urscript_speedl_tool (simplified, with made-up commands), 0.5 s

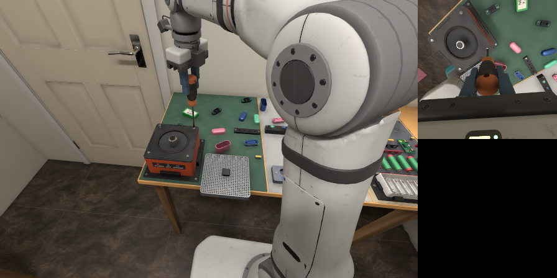R -53 308 484, 0 100 0, 61 0 79, 31. Base. Head 8 48. Camera 579, 0 74 67, 100 0 0

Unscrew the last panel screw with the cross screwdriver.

speedl(in_tool([-0.001, 0.002, 0.018, 0.00, 0.01, -0.76]), a=5)
rq_move(205)
set_base([0.000, 0.000, 0.000])
set_head([0.00, 0.00])
